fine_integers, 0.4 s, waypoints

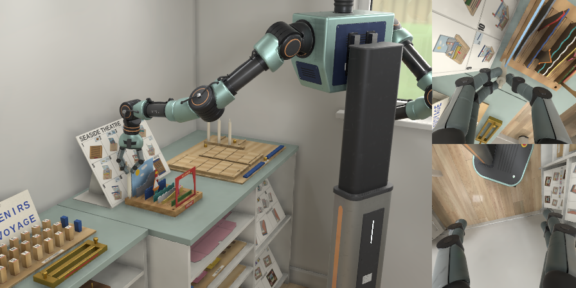R 95 -254 70, 0 0 -100, 94 34 0, 126, tips 0 -75 146, 12 74 147, -12 74 147. L 463 631 147, 7 7 -100, -59 -81 -9, 3, tips 0 10 145, 12 -11 146, -12 -8 146. Base. Camera -1286 1347 882, 80 -50 -32, -53 -85 0
9468,-25407,6985,18029,25726,-1,12610,0,-7493,14557,1151,7367,14672,-1151,7367,14673,46311,63120,14738,-29074,9460,-696,284,0,1030,14486,1152,-1096,14554,-1151,-832,14610,0,0,0

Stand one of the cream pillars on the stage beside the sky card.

9475,-25395,6986,18034,25735,8,12610,0,-7487,14559,1151,7360,14675,-1152,7360,14675,46349,63139,13755,-29068,9460,-703,0,0,200,14109,1151,-356,14246,-1152,-389,14426,-3,3,-1
